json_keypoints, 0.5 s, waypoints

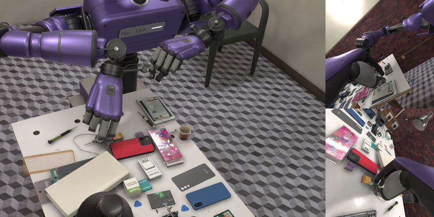R 741 -435 36, -12 -24 -96, 92 -39 -1, 19, tips 26 59 218, 42 104 219, 11 105 220, -17 70 116, -37 69 104. L 584 -106 124, 4 -50 -87, -7 86 -50, 0, tips 29 -68 219, 37 -101 220, 11 -78 116, -17 -73 103, -38 -71 93. Camera 1810 -852 1126, -65 42 -64, 48 87 8
{"right": {"points": [754.7, -405.8, 151.5, 722.6, -427.0, 36.2, 758.9, -442.4, 35.6], "thumb": [26.1, 59.1, 218.0], "index": [41.6, 104.2, 219.0], "middle": [10.7, 105.2, 219.6], "ring": [-17.3, 70.0, 115.6], "little": [-37.2, 68.6, 103.6]}, "left": {"points": [579.3, -46.5, 228.1, 583.2, -97.4, 119.1, 584.5, -114.7, 129.0], "thumb": [28.8, -68.1, 219.2], "index": [36.6, -101.4, 219.7], "middle": [11.4, -77.6, 115.8], "ring": [-17.3, -73.4, 102.7], "little": [-37.8, -71.2, 93.2]}}

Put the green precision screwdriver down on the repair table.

{"right": {"points": [745.4, -428.6, 152.8, 721.8, -433.3, 33.6, 760.2, -441.2, 32.7], "thumb": [26.3, 59.2, 218.0], "index": [41.6, 104.3, 219.0], "middle": [10.7, 105.0, 219.5], "ring": [-17.4, 70.1, 115.5], "little": [-36.9, 68.6, 103.2]}, "left": {"points": [579.1, -46.4, 228.0, 583.0, -97.3, 118.9, 584.3, -114.6, 128.9], "thumb": [28.6, -68.1, 219.5], "index": [36.6, -102.0, 219.7], "middle": [11.5, -77.6, 115.9], "ring": [-16.6, -73.8, 101.9], "little": [-37.3, -71.2, 93.2]}}
